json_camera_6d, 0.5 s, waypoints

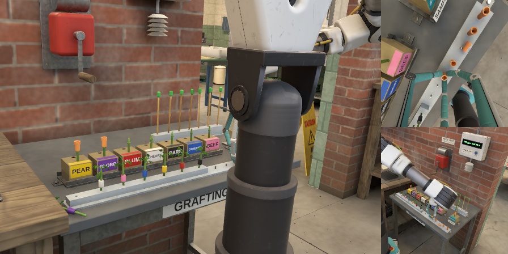R 140 94 1109, -5 96 26, 60 24 -76, 9, tips 0 -12 199, 9 5 200, -10 6 200. Camera 401, 5 -96 -27
{"arm": {"position": [0.140, 0.094, 1.109], "rotation": [0.800, -0.119, 0.589, 0.598, 0.240, -0.764], "gripper": 0.009, "thumb": [0.000, -0.012, 0.199], "index": [0.009, 0.005, 0.200], "middle": [-0.010, 0.006, 0.200]}}

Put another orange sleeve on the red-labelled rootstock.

{"arm": {"position": [0.123, 0.068, 1.096], "rotation": [0.800, -0.118, 0.589, 0.598, 0.241, -0.764], "gripper": 0.000, "thumb": [0.000, -0.003, 0.197], "index": [-0.002, -0.001, 0.196], "middle": [0.000, 0.000, 0.195]}}
